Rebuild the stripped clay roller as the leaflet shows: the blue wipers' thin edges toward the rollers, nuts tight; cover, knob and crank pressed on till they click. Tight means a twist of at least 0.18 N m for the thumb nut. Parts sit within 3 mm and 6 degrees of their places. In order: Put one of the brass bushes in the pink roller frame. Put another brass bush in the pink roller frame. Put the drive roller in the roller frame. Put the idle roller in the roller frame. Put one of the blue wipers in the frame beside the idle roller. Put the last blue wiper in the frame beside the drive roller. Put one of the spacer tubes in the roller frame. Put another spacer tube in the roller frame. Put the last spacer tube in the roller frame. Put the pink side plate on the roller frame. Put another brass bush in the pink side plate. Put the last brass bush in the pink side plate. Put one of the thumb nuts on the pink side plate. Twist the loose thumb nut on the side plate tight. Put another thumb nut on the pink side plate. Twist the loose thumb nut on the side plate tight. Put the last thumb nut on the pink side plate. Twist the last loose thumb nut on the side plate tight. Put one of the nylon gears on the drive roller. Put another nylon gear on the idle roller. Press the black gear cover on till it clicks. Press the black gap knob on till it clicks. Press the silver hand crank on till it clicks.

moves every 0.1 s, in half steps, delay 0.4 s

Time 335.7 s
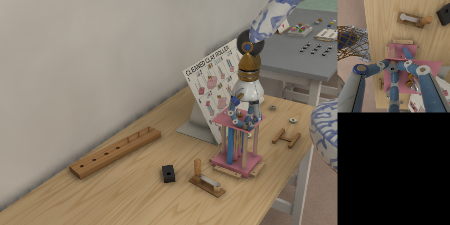C529 R548644496500600500451500587018t500480647i511509645m487509645e598519477

R506500499499524502500
R508502498497534501500t501523488i485490490m514475484
R500500500501488498500
hold
Rm512475485
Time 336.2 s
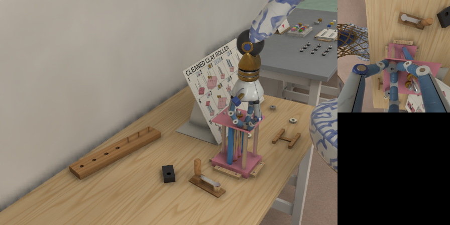C529 R548644496500600501452500588018t500480646i511509645m487509646e598519477

R500500500499502502500
hold
R503500499499508502500t501524487i484489489m515476484
R506500499497522501500
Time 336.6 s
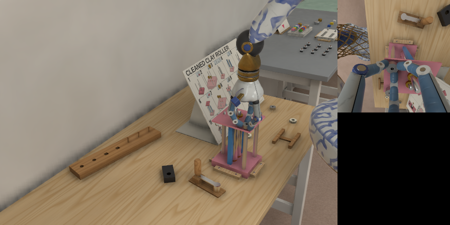C529 R548644496501600501452499588018t500480647i512509645m487508645e598519477

R506500499497528501500
R500500500500494500500
hold
hold
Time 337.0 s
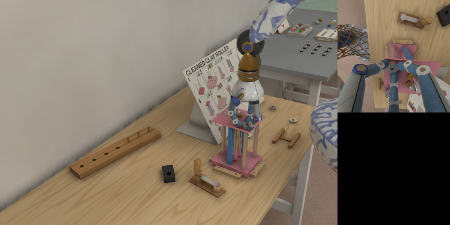C529 R549644496500600501454499589018t500480647i512509645m487509645e598518477

hold
hold
R503500499499516502500t501525486i483488489m514475484
R504500498499532502500
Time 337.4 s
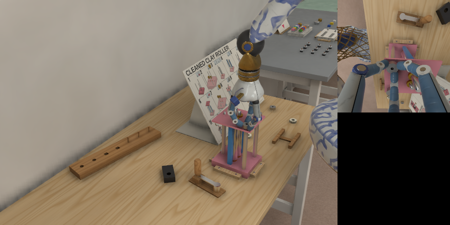C529 R549644497500600501456500590018t500480647i513508645m487509645e598519477

R504500498500538500500
R500500500500492500500
Rt501526485i479489487
Rt501524486m517482485
hold
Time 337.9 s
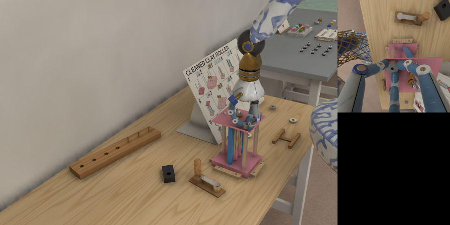C529 R549644497500600500466499594018t500480646i514507645m488510645e598518476

Ri481486487m519484485
R500498500500506500500
R500500500500518500500
R500500500498530499500t500525486i480485486m520484485
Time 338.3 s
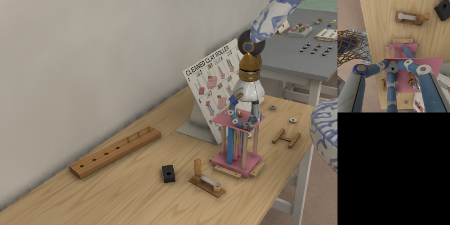C529 R549644496500600500462499592019t500481646i514509645m484503645e598518477

R501500498498536499500
R501500498500538500500
R500500500500538500500
R498500499500536500500
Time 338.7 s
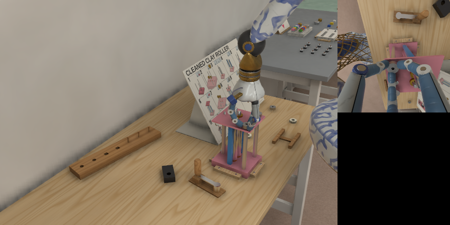C529 R549644496500600500470500595019t500481646i515507645m484504645e598518476

R497500501500526500500i474487484m519489487
R496500502500518500500
R498500503500514500500t500521487i474486483m514503495
R501502506501514498500t501518490i478488486m518506494
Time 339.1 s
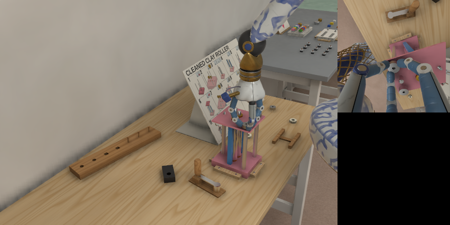C529 R549644496500600500497500600019t500482646i518506645m484500644e598519475

R503502507501514498500t501516491i479490487m517506494
R503504507500514500500t501515492i479491488m517506495
R502504508500522500500t501514492i479493488m516505495
R502504508500532500500t501513493i480494489m515506496
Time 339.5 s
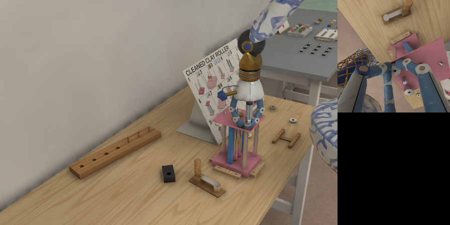C529 R549643495500600500510500599012t500487643i515504644m490490638e598519473

R503504507501536498500t501512494i480496490m513506497
R502506508501538498500t501510495i481498492m512506497
R502506508502538501500t501509495i481501492m511505497
R502506508502538501500t501508496i481503493m510505498
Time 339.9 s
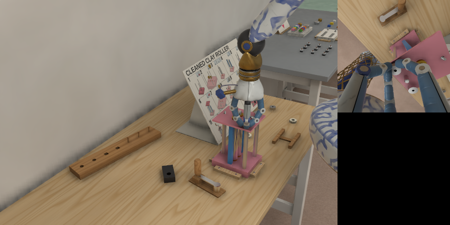C529 R549643495500600499525501597011t500488644i515503645m491491638e598519473

R505506508501538498500t500507497i482505494m509505499
R506506506501536498500t500506497i485507495m508505499e493508481
R506506506501536498500t500505498i486508496m507505500
R508506505501538498500t500504498i488509497m506504500
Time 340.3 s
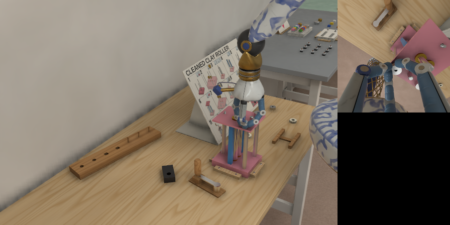C529 R548643495499600499550501586010t500488643i515502645m491492638e597520471

R508506505501538498500t500504499i489500496m506509503
R508508505501538498500t500503499i489501496m506509503
R507508504501538498500i490502497m505510503
R508508505501534498500t500502499i492505498m504510504
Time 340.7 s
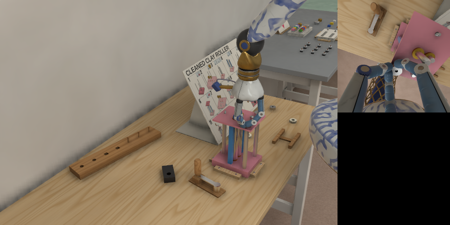C529 R548643496500600499572501569009t500489644i514501645m490493638e596521467

R508508505501520498500t500501500i494507500m502511505
Rt500499500i495509500m501512505
Rt500499501i496509501m500512506
Rt500499501i496509501m500513506
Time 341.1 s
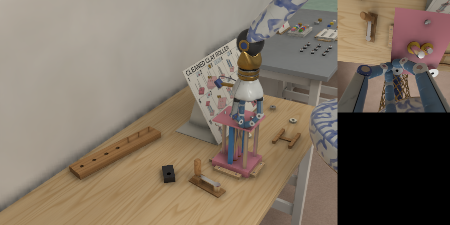C529 R548643496499600499588501547009t500489644i514497644m489494639e596521465

Rt500499501i497509501m499514506
hold
R502500501500500500500t500499500
hold
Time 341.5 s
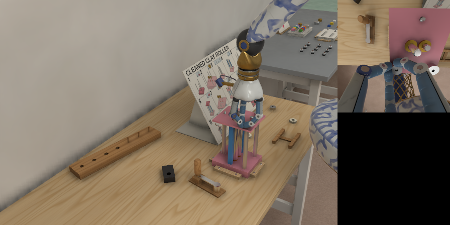C529 R548643496499600499591501542012t500487645i516499645m488493640e596522464

hold
hold
R502500501500500500500
hold
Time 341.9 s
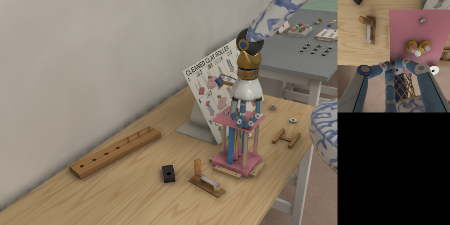C529 R547642496499600499591501542013t500486646i516504646m488496642e596521464

hold
hold
R511508505501496498500m498505502
R517514506502488497500t500499500i499502499m497505502
R516510505502450497500t500495500i501504500m494508503
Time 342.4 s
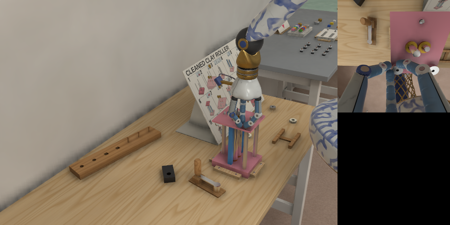C529 R547642496498600499591502541013t500486646i515506646m487498643e596521464

R512502503501412498500t500492501i504506501m492512505
R509496504500394500500i504506502m491514506
R507494504502390501500i503506501m491517506
R501494503502388501500i502503500m494513504
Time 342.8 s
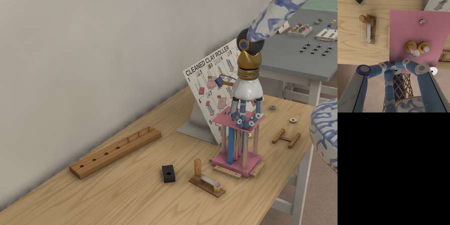C529 R548642496499600500583501556016t500484646i516504645m487493641e596521466

R498498499502390501500t500499500m500509501
R498504499500392500500m503503500
R500508500500392500500
R499508502499392502500m502498499
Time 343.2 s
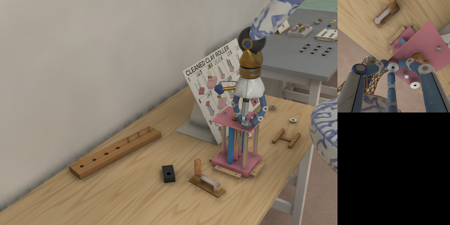C529 R549642496500600500527500596029t500478647i519511647m478507646e599519471

R501508503499398502500t500503500i498499500m502499500
R502506501500436500500t500505500i496498500m504497500
R500502500500476500500t500506500
Rt500500499i496498500m504498500
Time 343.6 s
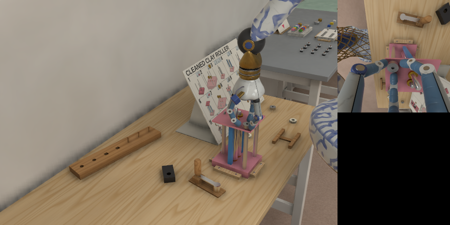C529 R549643496500600500447500585030t500477647i520512646m481511647e599518477

Rt500504498i498499499m503499499
Rt500510495i491495495m510494494
Rt500517493i484491491m517490490
R500500500500502500500t500523488i477486484m524486483
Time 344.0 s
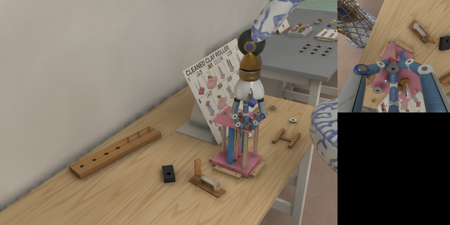C529 R549644496500600500418500557024t500480648i517510646m483509647e599518481

R500500500500516500500t500523488i477486484m524486483
R500500500500530500500e498502484
R497498501500536500500i478486485m523486484
R498498499500536500500i477487485
R500500500500536500500
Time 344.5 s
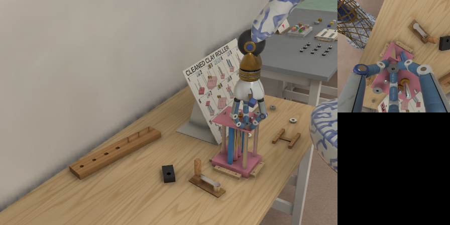C529 R549644496500600500419500558019t500481646i514509645m485508646e599518481

R500498500500538500500t500521489i475490485m519483485
R500498500500538500500
R498500499500536500500i473493485m515481486
R498500499500528500500i473494485m514479487
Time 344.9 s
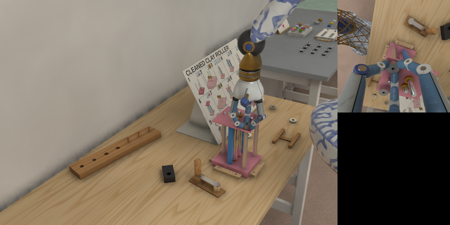C529 R549644496500600500435500576019t500481646i516506645m488510645e599518479

R502500501500490500500t500520490i473495485m513477487
R503500502i475497486m514476486
hold
Ri475497486m516476484
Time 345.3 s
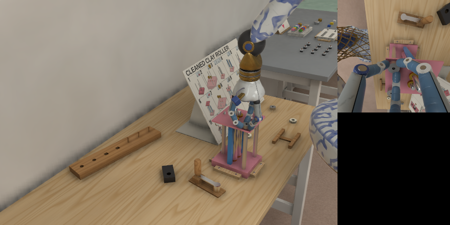C529 R549644496500600500458500591019t500482646i518504645m491513645e598518477

hold
R503500502500506500500t501519490i476498487m515475485
R506500502500520500500
R508502503497532501500t501519491i476499488m513475486
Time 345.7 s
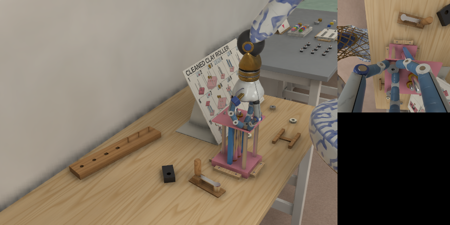C529 R549644496500600500454500589018t500482646i515505645m488512646e598518477

R508502503497540501500t501519491m512474486
R502500501500496500500t501519491i476500488m511473486
Rt501520490i479495489m509474487
R501500498t501520490i481494489
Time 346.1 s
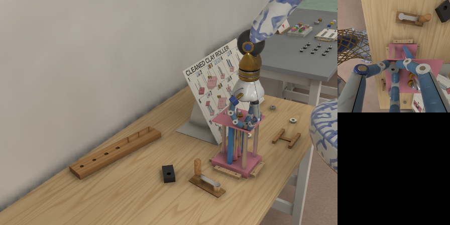C529 R549644496500600500463500593019t500482646i515505645m488512646e598518477

Rt501520489i482493489m512475486
R503500499
R503500499500502500500t501520490i484493491m511475487
R506500499500514500500
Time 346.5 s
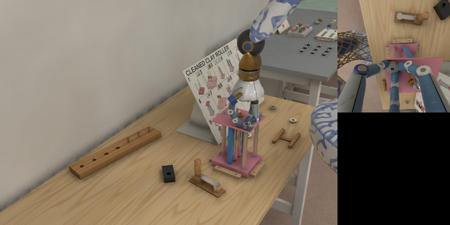C529 R549644496500600500464500593018t500481647i511510645m487510645e598519477

R507502500500528500500
R506502499498536499500
R501498498500490500500
R497498501t501519490i479491488m515482487
Rt501518490i480488487m518496491
Rt501518490i481483486m510511501
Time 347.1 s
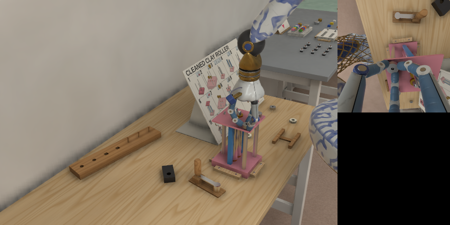C529 R549644497500600500473500596019t500480647i513509645m488510645e598519476

Rt501517492i484482489m516509497
Rt501515493i487483490m514510498
Rt501513494i489484491m513510498
R500502507500502500500t501511495i491485493m510512500
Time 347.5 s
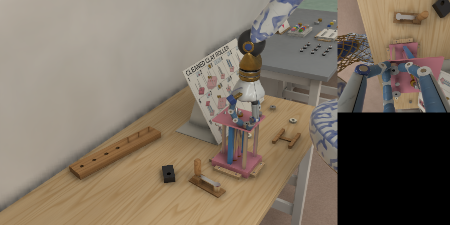C529 R549643496500600500469500595016t500485645i510513645m490488637e598518476

R502504508500516500500t501509496i493487495m508514502
R502504511500530500500t501507497i495488496m506515503
R502504511500538500500t501506497i496490496m504516504
R501506510500538500500t501506497i496492497m502517505
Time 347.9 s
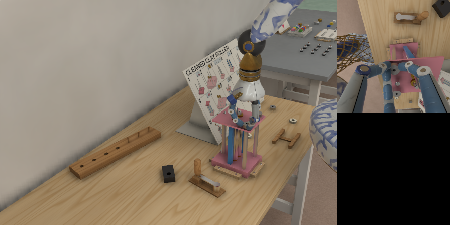C529 R549643496500600500469500595016t500485646i512512645m490488638e599518476

R501506510501538498500t501505498i495494497m501517505
R499506509501538498500i494496497
R499506509502538501500t501507497i491496496m503515504
R499506509502540501500t501507497i488496495m505514503
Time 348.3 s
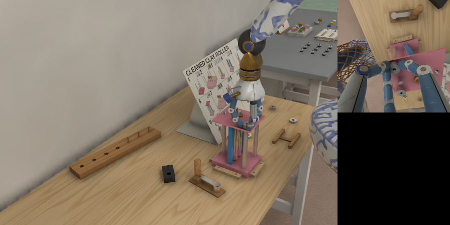C529 R549643496500600500488500599018t500483647i516510646m490489638e598519475

R499506509501540498500t501508497i487496495m507512502
R499506509501538498500t501509496i485496494m509511501
R499506509502538501500t501509496i484497494m511509500
R499508509502540501500t501509496i484499494m511508499
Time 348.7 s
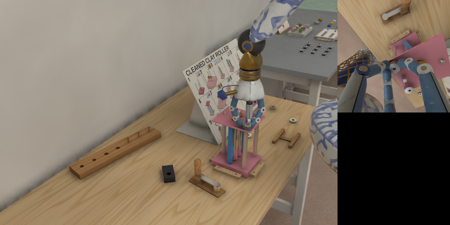C529 R549643496500600500516500599019t500482647i518507646m488490639e598519474

R499508509501540498500t501509496i485501494
R501508510501538498500t501508497i484503495m511506498
R501508510502530501500
R499500502500486500500t500510495i486498494m510508500
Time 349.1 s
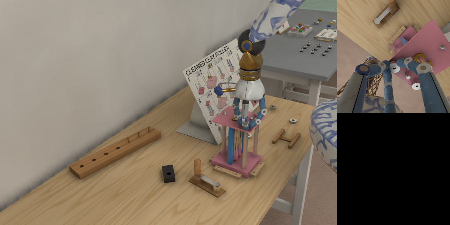C529 R549643496500600499543501590019t500483647i519505646m487492640e598519471

hold
hold
Rt500507497i487495494
hold
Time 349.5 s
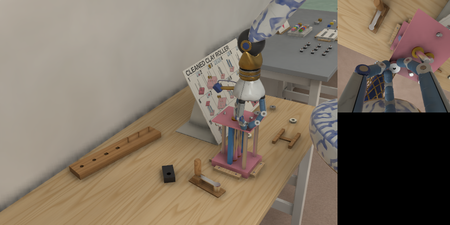C529 R549643496500600499565501576019t500482647i519505646m485494641e597520470

R505504508502500501500t500503498i493497497m504501499
R505508510503498502500t500501500i500501500m501500500
R505508510503474502500t500500499i501501500m499501500
R502502508502436501500t500500499i501502500m498503501
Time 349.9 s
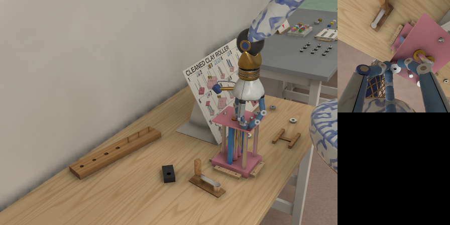C529 R549643495501600499556501583018t500484646i518507646m485496642e597520470

R503496507502410501500t500500499i502502500m497505502
R501492506502398501500t500500499i503502500m497505502
R501494503502396501500t500500499i502501500m497506502
R501502503502398501500t500501498m498502501
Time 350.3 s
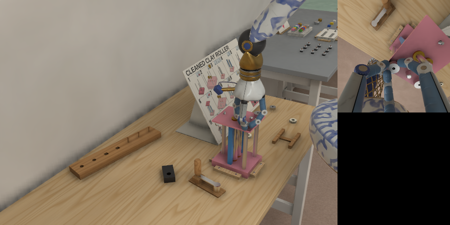C529 R549643496500600500543500590022t500481647i519507646m485492640e598519471

R502508501500400500500t500502499
R500510500500400500500t500502499
R499508502499422502500t500499501i494501500m504511504
R499504502499460502500t500498501
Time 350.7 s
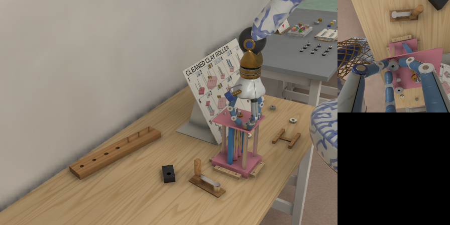C529 R549642497500600501470499595026t500478647i521508646m481498642e600518477

Ri494500500m502511504
Rt500508497i490496495m508499497
Rt500517492i480490488m518490489
Rt500523487i472485480m525486481
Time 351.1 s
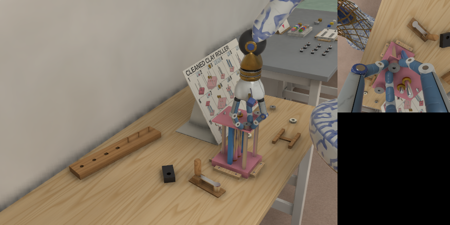C529 R550644497499600500419499559024t500479646i520509647m484502644e600518482

Rt500521489m523487483
R500500500500508500500t500518491i476486484m520490486
R500500500501524498500t500513494i481489489m514493491
R500500500501534498500t500514493i480488488m516492490
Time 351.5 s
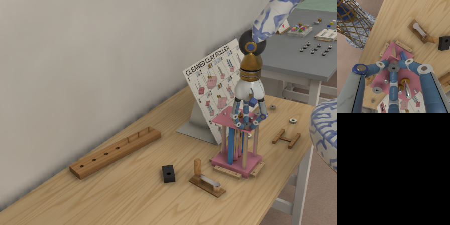C529 R549644497499600500418499557019t500481645i517509646m487507645e600518483

R500500500500536500500t500517492i476487485m518489488
R500500500500538500500t500519490i473487483m520487486
R500500500500538500500t500518491i474490484m518487487
R500500500500536500500t500515493i477493488m512487491e495502485
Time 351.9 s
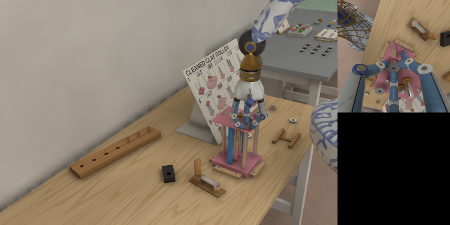C529 R549644497500600500425500566019t500481645i518508646m488508644e599518482

R500500500500538500500t500517492i474493486m513484489
R500500500500496500500t500519490i471493483m515481486
Ri470494483m514479486
Ri470494483
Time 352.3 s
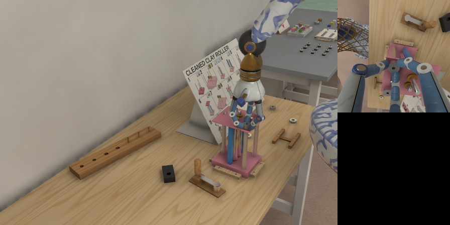C529 R550644497500600500446500584019t500481645i519505645m491511644e599518480

Ri470494483
hold
R502500501499502502500t501520489i469494482m517479484
R500500500497514501500t501520489
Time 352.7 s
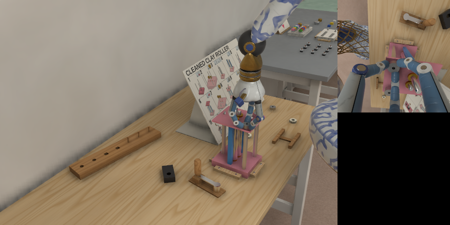C529 R549644497500600501447499585019t500481645i518505645m490510644e599518479

R498500499494530501500t501520489m516478484
R500500500500498500500t501520489i469495482
Rt501520489i468496482m515476484
hold
hold
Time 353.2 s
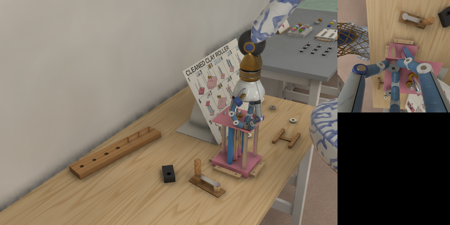C529 R549644497500600500453500588019t500481645i518505645m491511644e599518478

hold
R500500500496518502500t501520489i469496482m516477483
R500500500496534502500
R500500500500496500500t501520489i468497482m515475483
R500500500
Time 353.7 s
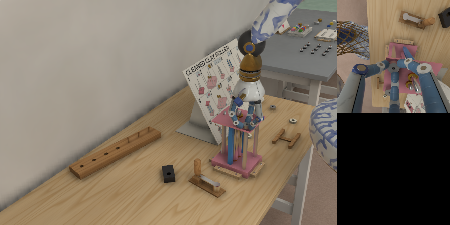C529 R549644497501600502449499586019t500481645i517506645m489510645e598518478

Rt501521489i477487485
Rt501523488i496483494m514480486
Rt501520489i499486497m517493490
Rt500515493i502490500m518503493
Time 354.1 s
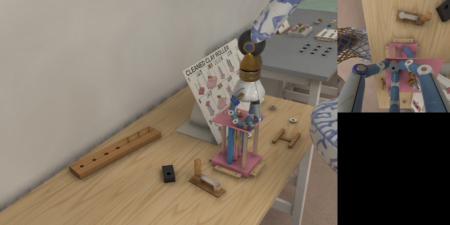C529 R549644497500600501455499589018t500481645i511513644m489509644e598518478

Rt500514493i503492501m517504494
R493500503500502500500t500496502i518501512m497515507
R491502503499516502500t500501499i513498509m503512504
R489502502499528502500t500505497i509497506m506510501
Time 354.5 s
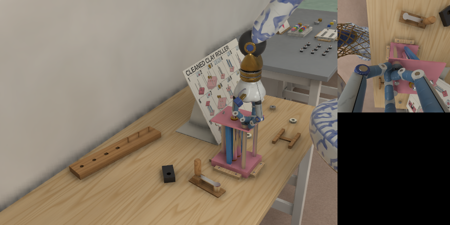C529 R550644496501600501452499588007t500487643i492505633m491491638e599518478

R489504502499534502500t500505498i510499507m505511502
R489504502499536502500t500507498i509498507m506510502
R489504502501536503500t500506499i510498508m505511503
R489506502502536501500t500505499i511499508m504511504
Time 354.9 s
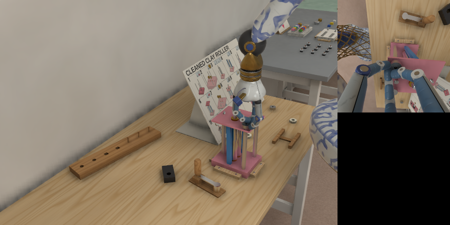C529 R550643496501600500457500590008t500483646i494504636m490492641e599518478

R489508502502536501500i512499508m503511503
R489508502499534502500t500505498i513499507
R489508502499526502500t500505498m503510502
R489510502502518501500t500504498
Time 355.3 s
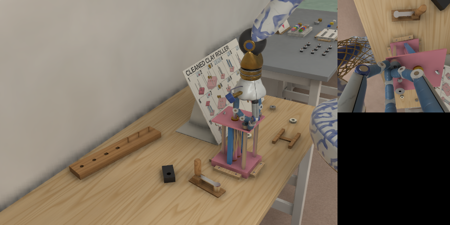C529 R550643496500600500481500598009t500483647i494505638m490493642e599518477

R489510502502514501500i514498508m503510502
R491510503501512503500
R491510503501512503500i514499508
R491510503502514501500
